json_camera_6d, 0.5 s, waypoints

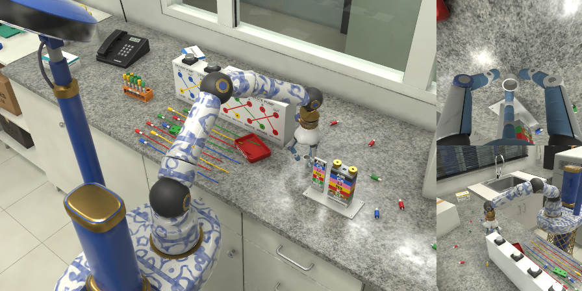R 308 45 1643, 6 77 64, 97 12 -23, 40, tips 0 -28 146, 24 14 146, -25 14 147. Base. Camera 2036, -5 -77 -64
{"arm": {"position": [0.308, 0.045, 1.643], "rotation": [0.248, -0.631, 0.735, 0.967, 0.117, -0.226], "gripper": 0.040, "thumb": [0.000, -0.028, 0.146], "index": [0.024, 0.014, 0.146], "middle": [-0.025, 0.014, 0.147]}, "base": [0.000, 0.000, 0.000]}

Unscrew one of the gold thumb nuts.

{"arm": {"position": [0.312, 0.001, 1.587], "rotation": [0.588, -0.545, 0.597, 0.807, 0.346, -0.478], "gripper": 0.040, "thumb": [0.000, -0.028, 0.146], "index": [0.024, 0.014, 0.147], "middle": [-0.025, 0.014, 0.147]}, "base": [0.000, 0.000, 0.000]}
